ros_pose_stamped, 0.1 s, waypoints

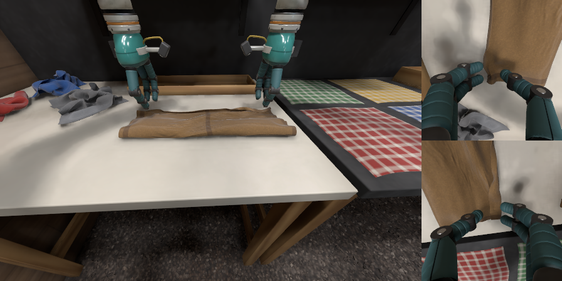R 565 -174 51, 3 0 -100, 99 -10 3, 27, tips 0 -22 146, 12 21 146, -12 21 147. L 571 150 50, 4 0 -100, -100 6 -4, 26, tips 0 22 146, 12 -21 146, -12 -21 146. Base. Head -3 40. Camera 193 -4 212, 77 -4 -64, -5 -100 0
right_pose: {position: {x: 0.5647, y: -0.1745, z: 0.0505}, orientation: {x: 0.740, y: 0.672, z: 0.012, w: 0.010}}
right_gripper: {position: 0.0267}
right_thumb: {thumb_x: 0.0000, thumb_y: -0.0225, thumb_z: 0.1455}
right_index: {index_x: 0.0115, index_y: 0.0213, index_z: 0.1465}
right_middle: {middle_x: -0.0115, middle_y: 0.0214, middle_z: 0.1465}
left_pose: {position: {x: 0.5706, y: 0.1504, z: 0.0498}, orientation: {x: -0.684, y: 0.730, z: -0.013, w: 0.013}}
left_gripper: {position: 0.0258}
left_thumb: {thumb_x: 0.0000, thumb_y: 0.0219, thumb_z: 0.1456}
left_index: {index_x: 0.0115, index_y: -0.0212, index_z: 0.1463}
left_middle: {middle_x: -0.0115, middle_y: -0.0207, middle_z: 0.1463}
base: {forward: 0.0000, left: 0.0000, turn_left: 0.000}
head: {pan: -0.051, tilt: 0.698}

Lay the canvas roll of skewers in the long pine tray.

right_pose: {position: {x: 0.5617, y: -0.1723, z: 0.0575}, orientation: {x: 0.740, y: 0.672, z: 0.012, w: 0.009}}
right_gripper: {position: 0.0264}
right_thumb: {thumb_x: 0.0000, thumb_y: -0.0229, thumb_z: 0.1456}
right_index: {index_x: 0.0115, index_y: 0.0212, index_z: 0.1464}
right_middle: {middle_x: -0.0115, middle_y: 0.0212, middle_z: 0.1464}
left_pose: {position: {x: 0.5676, y: 0.1485, z: 0.0568}, orientation: {x: -0.684, y: 0.730, z: -0.014, w: 0.014}}
left_gripper: {position: 0.0264}
left_thumb: {thumb_x: 0.0000, thumb_y: 0.0228, thumb_z: 0.1456}
left_index: {index_x: 0.0115, index_y: -0.0214, index_z: 0.1462}
left_middle: {middle_x: -0.0115, middle_y: -0.0209, middle_z: 0.1464}
base: {forward: 0.0003, left: 0.0000, turn_left: 0.000}
head: {pan: -0.049, tilt: 0.695}
